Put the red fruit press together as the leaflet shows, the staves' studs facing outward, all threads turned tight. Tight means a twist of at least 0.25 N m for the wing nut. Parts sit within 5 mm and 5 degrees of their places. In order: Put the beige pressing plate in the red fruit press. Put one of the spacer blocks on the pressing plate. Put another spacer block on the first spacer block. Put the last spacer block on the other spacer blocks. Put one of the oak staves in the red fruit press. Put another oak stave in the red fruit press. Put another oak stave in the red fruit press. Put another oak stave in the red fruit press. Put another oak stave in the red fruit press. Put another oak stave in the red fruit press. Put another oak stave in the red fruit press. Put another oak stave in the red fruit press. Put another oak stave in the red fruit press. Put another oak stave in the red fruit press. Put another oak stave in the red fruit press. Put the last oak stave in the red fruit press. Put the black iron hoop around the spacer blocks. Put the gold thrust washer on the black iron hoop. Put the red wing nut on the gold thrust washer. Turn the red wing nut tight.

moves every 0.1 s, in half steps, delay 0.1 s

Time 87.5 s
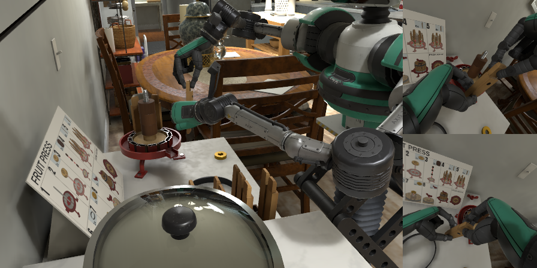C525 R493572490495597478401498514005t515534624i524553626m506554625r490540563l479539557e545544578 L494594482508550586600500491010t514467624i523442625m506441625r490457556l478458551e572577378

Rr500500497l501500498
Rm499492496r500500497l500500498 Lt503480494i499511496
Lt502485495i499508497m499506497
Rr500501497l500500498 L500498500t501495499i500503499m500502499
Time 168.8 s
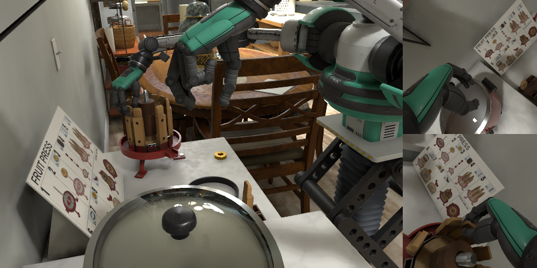C525 R445597504498600491431492428005t516535625i523555626m505555624r490543556l478541551e536549565 L507543368500600500600500497033t515477624i523429626m506429625r490460566l478461559e600539353

R498484501t500499500i500502500m500502500e499488498
R502464499t500498500i500502500m500503501e504480502
R512446488501502502500t500495500i500507500m500506501r500499501l500499501e507474508
R524440477501506502500t499494500i500509500m500508501r500499502l501497503e509472511
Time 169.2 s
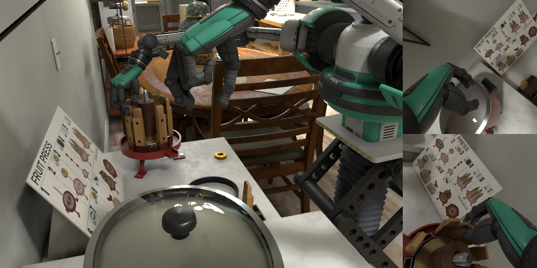C525 R445594504498600491431492428010t516532625i524558626m505557624r490543556l478541551e536546565 L507543368500600500600500497033t515477624i523429626m506429625r490460566l478461559e600540353

R550448450500510500500t499496500m501507501r500498506l500498505e515466517
R572464425502514499500m501504500r500499504
R585476411503516501500l500500502
R589490406501518502500r500500502l500501503
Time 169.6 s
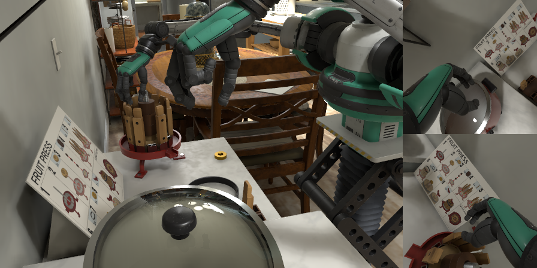C525 R455583494497600492426492433024t515527625i524566626m506566625r490541561l478539555e539540568 L507543368500600500600500497033t515478624i523429626m506429625r490460566l478461559e600539353

R589500403500518500500e499468487
R588508404502516499500r500500502
R585514404502516499500r500500502l501500501
R584518402500518500500r500500502
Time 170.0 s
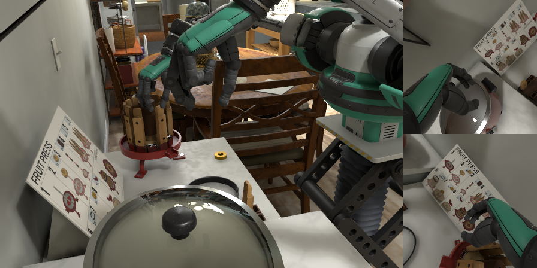C525 R474583474494600494418492443024t515527625i524567626m506566625r490541563l478540558e538533565 L507543368500600500600500497033t515478624i523429626m506429625r490460566l478461559e600540353

R584520402500518500500r500500502l501500501
R585522404500516500500l500499501e474480420
R585524404500516500500e477478409
R585524404502518499500e478488392
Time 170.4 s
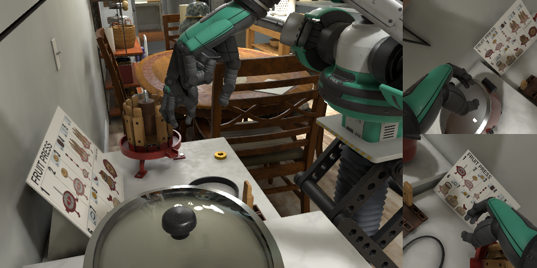C525 R492587453493600495412492454024t515527625i524567626m506566625r490541565l479539559e533530551 L507543368500600500600500497033t515478624i523429626m506429625r490460566l478461559e600540353

R585526404502518499500e485494384
R583528405500516500500e494498383
R583528405500516500500e503506375
R581526406501516502500e514510374
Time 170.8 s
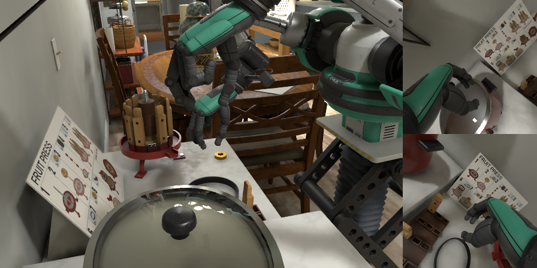C525 R510593432493600496407492465024t515527625i524567626m506566625r490541565l478539560e530528526 L507543368500600500600500497033t515477624i523429626m506429625r490460566l478461559e600540353

R573526415501514502500e521516386
R562526431500510500500e516542409
R537518457500506500500e505546449
R515512482e501534478
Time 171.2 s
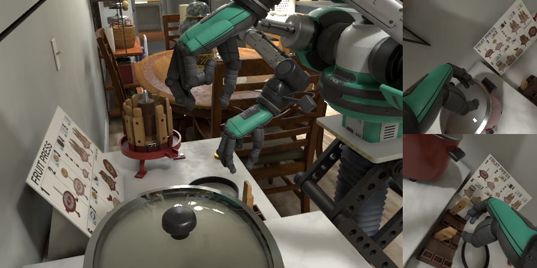C525 R526598414492600498403492475024t515527625i524567626m506566625r490541565l478539560e533532503 L507543367500600500600500497033t515478624i523429626m506429625r490460566l478461559e600540353

R502504496e499518494
R501502502e499508498
Re498504501
hold
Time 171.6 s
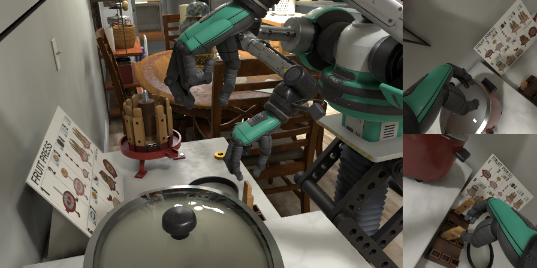C525 R528600412492600498403492476024t515527625i524567626m506566625r490541565l478539560e533538500 L507543368500600500600500497033t515478624i523429626m506429625r490460566l478461559e600540353

hold
hold
hold
hold
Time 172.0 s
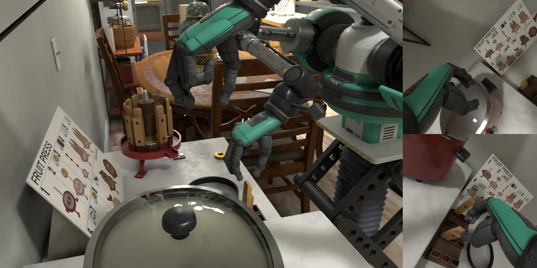C525 R528600412492600498403492476024t515527625i524567626m506566625r490541565l478539560e533537500 L507543368500600500600500497033t515477624i523429626m506429625r490460566l478461559e600540353

R501500502
hold
hold
R503520501500502500500e497520499
R503540501e495544496
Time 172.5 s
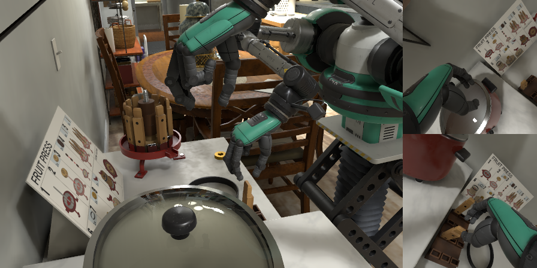C525 R528600412492600498403492476024t515527625i524567626m506566625r490541565l478539560e533537500 L507543368500600500600500497033t515477624i523429626m506429625r490460566l478461559e600540353

R502544499e495554499
R500538500t500504499i500496499m500498500e496552500
R498520501t500506499i500493499m500495500e498530501
R500506500i500494500
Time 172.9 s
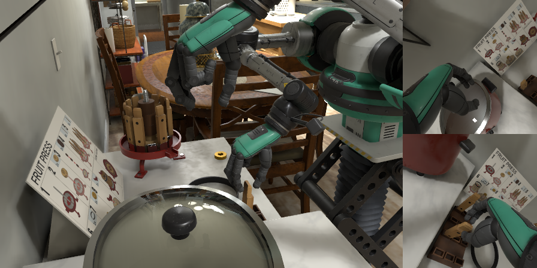C525 R528609412492600498403492477023t515528625i524566626m506566625r490541565l478539560e532547499 L507543368500600500600500497033t515478624i523429626m506429625r490460566l478461559e600540353

Rt500503500i500496500m500495500
Rt500502500i500496500m500495500
Rt500503500i500495500m500495500
Rt500503500i500495500m500495500
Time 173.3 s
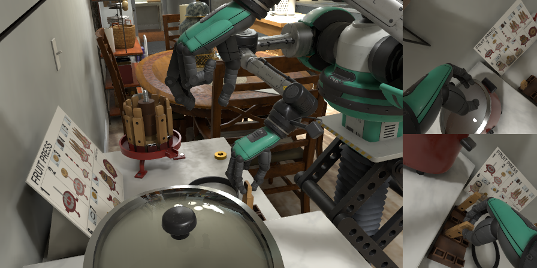C525 R528609412492600498403492477011t515533624i524559625m506559625r490541565l478539560e532549500 L507543368500600500600500497033t515478624i523429626m506429625r490460566l478461559e600539353

Rt500501500i500495500m500495500
Rt500503499i499498499m500499499
Rt501512496i499496498m500497497r500500498l501501498
Rt502520493i498493497m500494496r500500497
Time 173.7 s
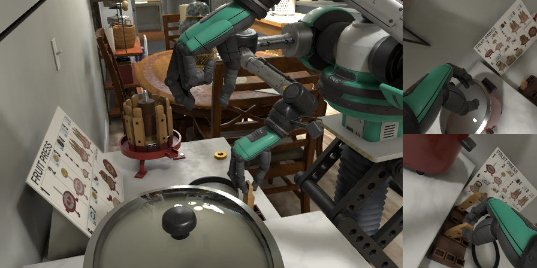C525 R528609412492600498403492477007t515533624i524555626m506555626r490541565l478539560e532549500 L507543368500600500600500497033t515478624i523429626m506429625r490460566l478461559e600539353

Rt502519493i498491496m499492496l501500497
R500496500i498490496m499491496r500500497l500500498
R503478501r500500497l500500498e498506504
R504456502l500500498e497508506
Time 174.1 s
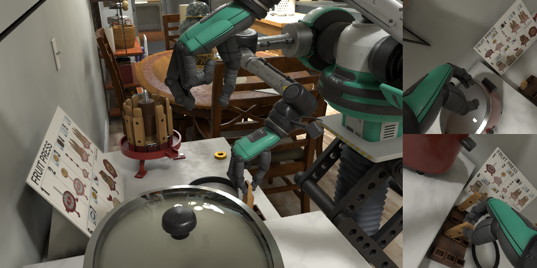C525 R528609412492600498403492477005t515536624i524555625m506556625r490541562l479539556e532549500 L507543368500600500600500497033t515478624i523429626m506429625r490460566l478461559e600539353

R501430506500502500500r500500497l501501498
R496408516
R482416545500506500500r500501497l500501498e489448541
R466436573501512497500e483458566
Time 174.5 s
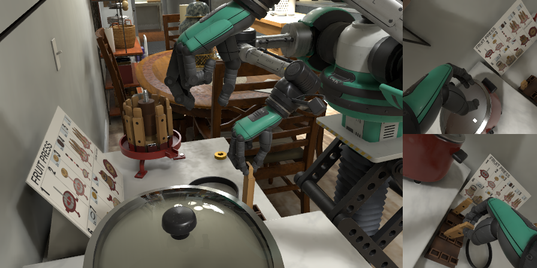C525 R528595413492600498403492478005t515536624i524555625m506556625r491541559l479540554e531546502 L507543368500600500600500497033t515477624i523429626m506429625r490460566l478461559e600539353

R451458598501516497500e481474590
R441478613501518497500r499501499l500501498
R438486620501518497500
R439496622502518496500
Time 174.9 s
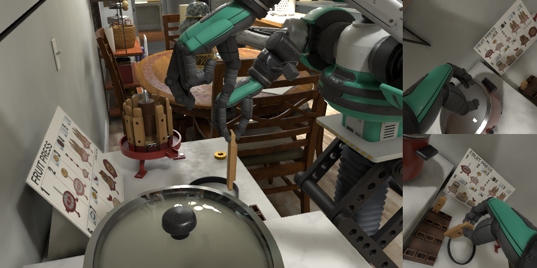C525 R518585433493600498401493488005t515536624i524555625m506556625r490542557l479541552e527540520 L507543368500600500600500497033t515477624i523429626m506429625r490460566l478461559e600539353

R440494619503518498500e507498607
R439494617502518499500e516498606
R439494617501518497500e523506602
R439496617501520497500e530506598
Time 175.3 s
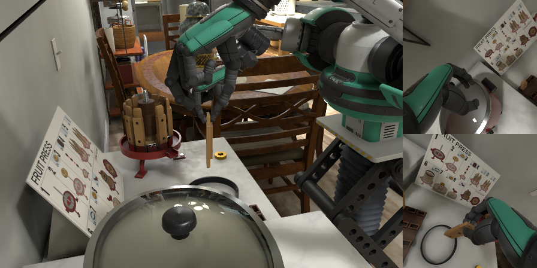C525 R505584458494600500400494501005t515536624i524555625m506556625r490542556l478542551e528541544 L507543368500600500600500497033t515478624i523429626m506429625r490460566l478461559e600540353

R440498619502520499500e535506586
R437496618502518499500e540506583
R437496618501518497500e542508575
R440496614501518497500e541516566
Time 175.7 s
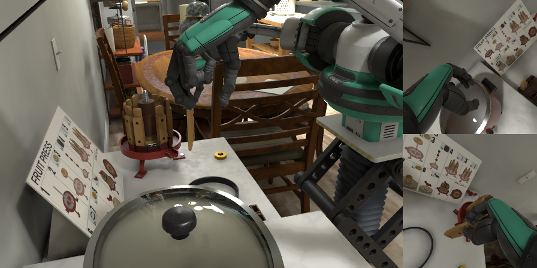C525 R492583484496600500401496515005t515536624i524555625m506556625r490542556l478542551e536542564 L507543368500600500600500497033t515478624i523429626m506429625r490460566l478461559e600540353

R444498602502516499500
R453502586502514499500
R471504554500510500500
R488506523
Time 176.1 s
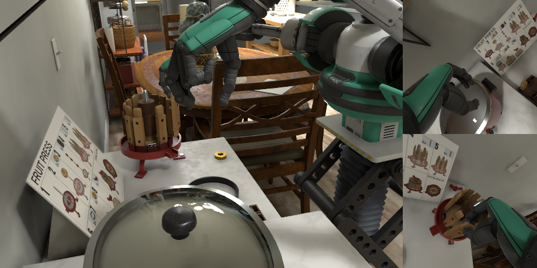C525 R480583506498600501404498527005t515536624i524555625m506556625r490542556l478542551e543545575 L507543368500600500600500497033t515477624i523429626m506429625r490460566l478461559e600540353

R497504506
hold
R502500499
hold
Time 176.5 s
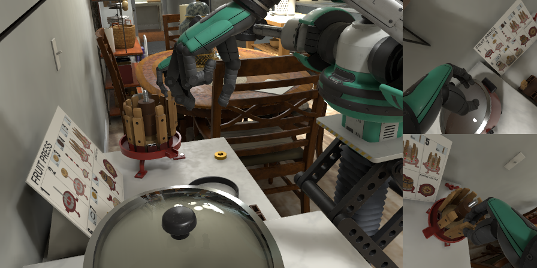C525 R478584510498600501404498529005t515536624i524555625m506556625r490542556l478542551e545546577 L507543368500600500600500497033t515477624i523429626m506429625r490460566l478461559e600540353

hold
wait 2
R501500497
hold
R500498500
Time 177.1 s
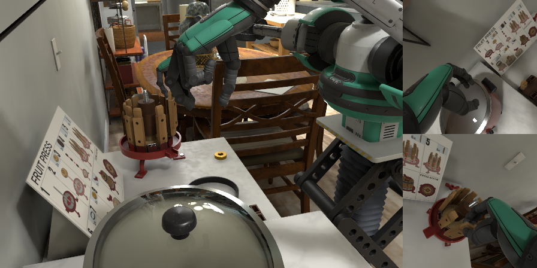C525 R478584509498600501404497529005t515536624i524555625m506556625r490542556l478542551e544546577 L507543368500600500600500497033t515478624i523429626m506429625r490460566l478461559e600540353

hold
hold
R490502503
R482504508
R479504508
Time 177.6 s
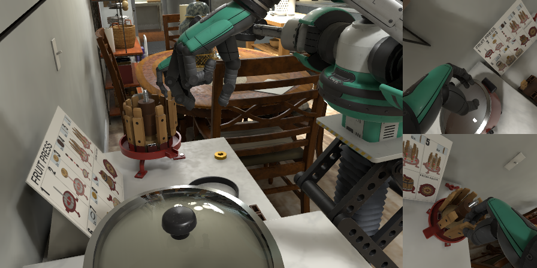C525 R477584509498600501404497529005t515536624i524555625m506556625r490542556l478542551e544546576 L507543368500600500600500497033t515478624i523429626m506429625r490460566l478461559e600540353

R482502506
R489504504
R492506502
R497508502
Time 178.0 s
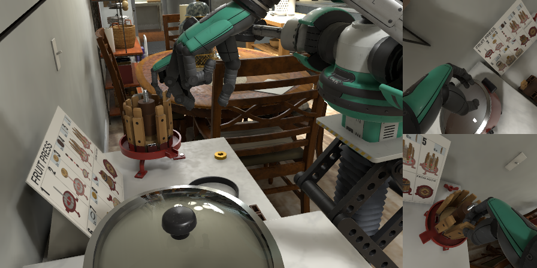C525 R474585511498600501404498529005t515536624i524555625m506556625r490542556l478542551e544546576 L507543368500600500600500497033t515478624i523429626m506429625r490460566l478461559e600540353

R500510500
R502514499
R502518499
R500522500
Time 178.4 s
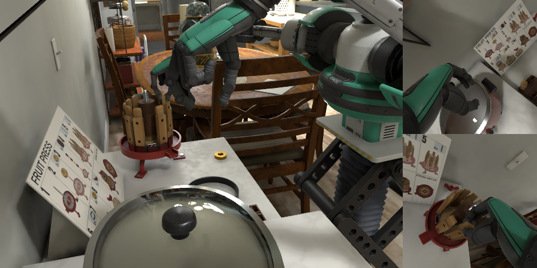C525 R473588511498600501404498529005t515536624i524555625m506556625r490542556l478542551e544547576 L507543368500600500600500497033t515477624i523429626m506429625r490460566l478461559e600540353

R498526501501500497500
R497526502
R497524499
R499514498
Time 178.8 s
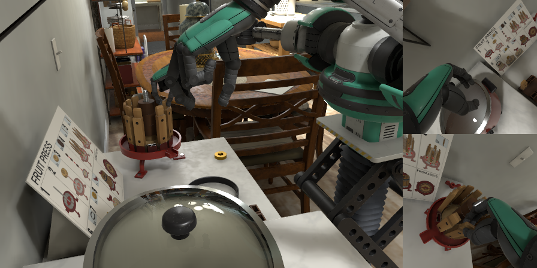C525 R473593511499600501404499529005t515536624i524555625m506556625r490542556l478542551e543549576 L507543368500600500600500497033t515477624i523429626m506429625r490460566l478461559e600540353

hold
R501502502
hold
R500502500t502514495i498492497m500494497r500501499
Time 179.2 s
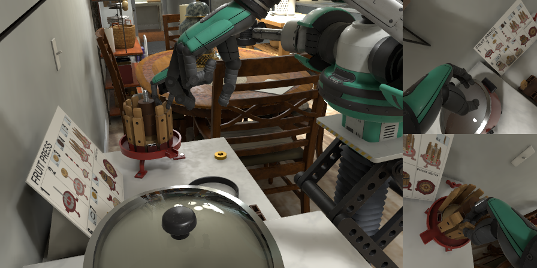C525 R473595511499600501404498529005t515536624i524555625m506555625r490542556l478542551e543550576 L507543368500600500600500497033t515478624i523429626m506429625r490460566l478461559e600540353

Rt501505499i499497499m500498499r500501500
R500500500t500499500i500501500m500501500r500499500
R500498500t500499500i500501500m500501500r500499500
R500494500t500499500i500502500m500502500
R500478500t500498500i500502500m500502500e499488498
R501462497499498498500t500494500i500507500m500507500r500500502l500499501e499480498
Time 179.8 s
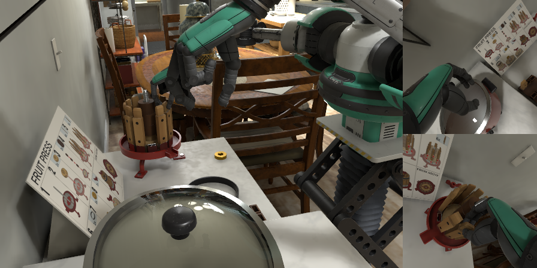C525 R473595511499600501404499529009t515533624i524557625m506557625r490542556l478542551e543550576 L507543368500600500600500497033t515478624i523429626m506429625r490460566l478461559e600540353

R503450489t500493500i500508500m500508500r500500504
R507448473498496501500t500496500i500507500r500499503l500499504
R516462437495490503500r500499506l500499503
R524480402493486504500l501499506
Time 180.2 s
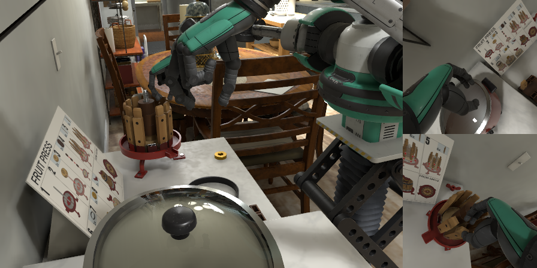C525 R473585508499600500404499527023t515527624i524565625m506565625r490541559l478541553e542546574 L507543368500600500600500497033t515478624i523429626m506429625r490460566l478461559e600540353

R529498383493484504500r500500504l500500503e464494447
R530506378493482504500r500500502l500500503e464494438
R530512378491482505500r500500502l500500502e466502439
R531518380490482503500l501499502e468508433
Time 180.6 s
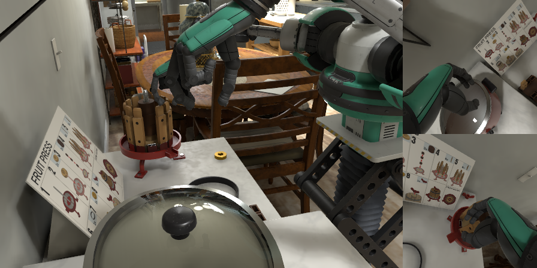C525 R479584485497600495401497516024t515527624i524566625m506566625r490541565l478540558e535545563 L507543368500600500600500497033t515478624i523429626m506429625r490460566l478461559e600539353

R531522380490482503500e470512429
R530518378490482503500e474510425
R531520380489482502500e479512424
R530520378489482502500e483514420
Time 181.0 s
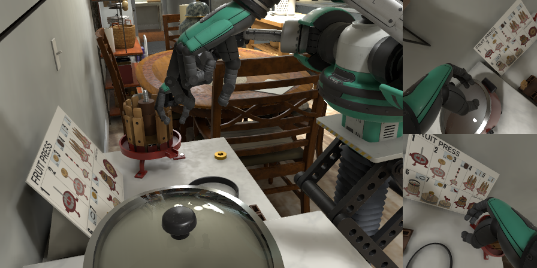C525 R486588458495599488400496503024t515527624i524566625m506566625r490541566l479539560e529547547 L507543368500600500600500497033t515478624i523429626m506429625r490460566l478461559e600540353

R531524380489482502500e488518417
R530522381490482503500e494516415
R530522381489482502500e499516412
R528524382489484502500e505520414
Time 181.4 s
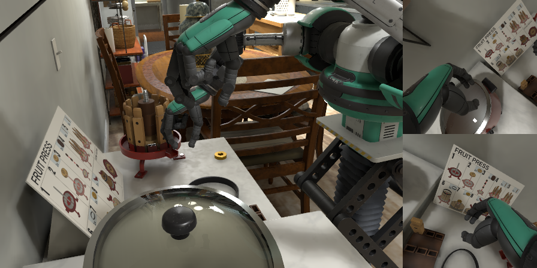C525 R493593428497598480401494488024t515527624i524566625m506566625r490541566l479539560e526550524 L507543368500600500600500497033t515478624i523429626m506429625r490460566l478461559e600539353

R524522395489486502500e509520421
R519520414492488502500e512516437
R512516449494492501500e508512463
R506512478
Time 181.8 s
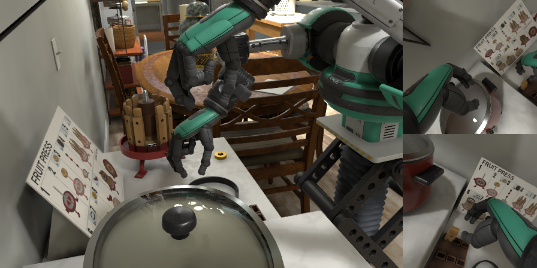C525 R498597408499597475402493479024t515527624i524566625m506566625r490541566l479539560e528553512 L507543368500600500600500497033t515478624i523429626m506429625r490460566l478461559e600540353

R501506497498498501500
hold
hold
hold
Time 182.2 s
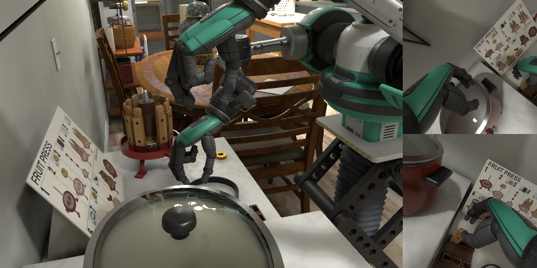C525 R499599405499596473403492477024t515527624i524566625m506566625r490541566l479539560e529554510 L507543368500600500600500497033t515478624i523429626m506429625r490460566l478461559e600540353

R500512500498500501500
R501528502
R501538502
R500538500
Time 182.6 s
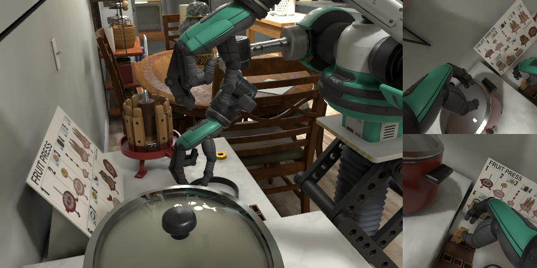C525 R499602405498596473403492477024t515527624i524566625m506566625r490541566l479539560e529556510 L507543368500600500600500497033t515477624i523429626m506429625r490460566l478461559e600540353

R500534500
R500524500t500502500i500497500m500498500
R498512501t500504500i500495500m500496500
R500504500i500495500m500496500
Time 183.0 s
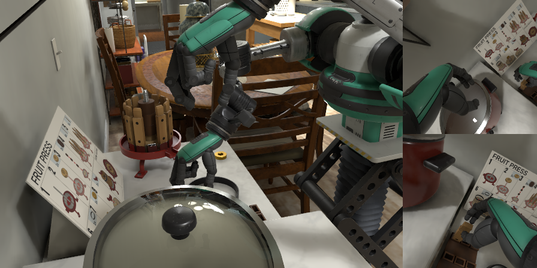C525 R499609405498596473403492477023t515527624i524566625m506566625r490541566l479539560e529560510 L507543368500600500600500497033t515478624i523429626m506429625r490460566l478461559e600540353

R500500500t500503500i500495500m500495500
Rt500503500i500495500m500495500
Rt500503500i500495500m500495500
Rt500503500i499494500m500495500
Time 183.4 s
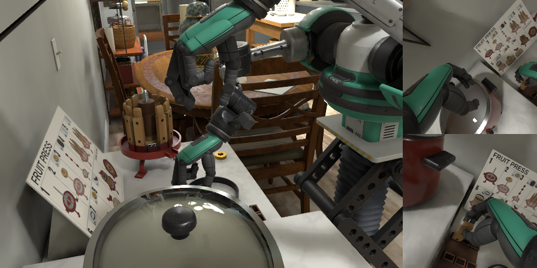C525 R499610405498596473403492477012t515532624i524559626m506560625r490541566l479539560e529560510 L507543368500600500600500497033t515477624i523429626m506429625r490460566l478461559e600540353

Rt499503500i499494500m500495500
Rt500499500i500499499m500495500
Rt500505499i499497499m500499499
Rt501513496i499495498m499497497r500500498l500501498
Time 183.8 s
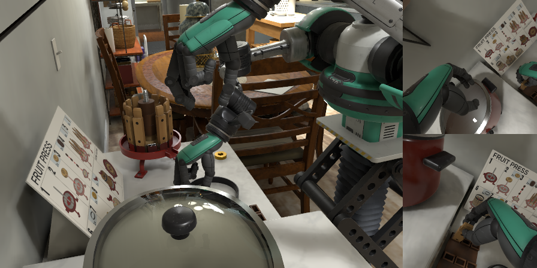C525 R499610405498596473403492477007t515532625i524554626m506554626r490541566l479539560e529560510 L507543368500600500600500497033t515477624i523429626m506429625r490460566l478461559e600540353

Rt502521493i498491497m499494496r500500497l501500497
R500496500t502520493i498490496m499492496r500500497l501500497
R501480502i498489496m500491496r500500497l501500498e498484501
R504460502r500500497l500500498
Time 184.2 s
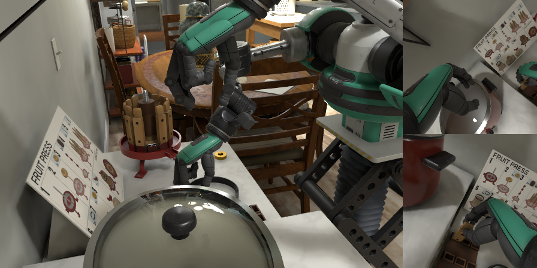C525 R499610405498596473403492477005t515535624i524554626m506555625r490540563l479539557e529560510 L507543368500600500600500497033t515478624i523429626m506429625r490460566l478461559e600540353

R503434505500502500500r500500497l500500498
R502414511500504500500r500500497l500500498
R494416529500514500500e494458517
R485432553502526499500r500501497l500501498e494462525
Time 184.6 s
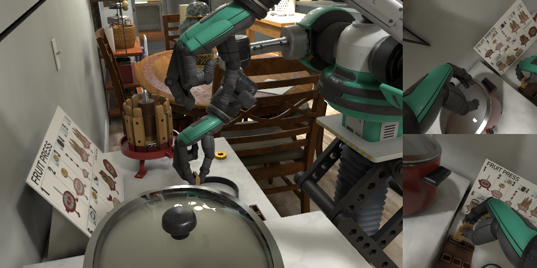C525 R499594407497596472402491480005t515534624i525553626m507555625r490540559l479539554e528551512 L507543368500600500600500497033t515478624i523429626m506429625r490460566l478461559e600539353

R470454583501542497500e493474539
R459470603501552497500e493482548
R455484612501556497500t503520493m498490495r499501499l500501499e494490550
R454488615501558497500e496496544
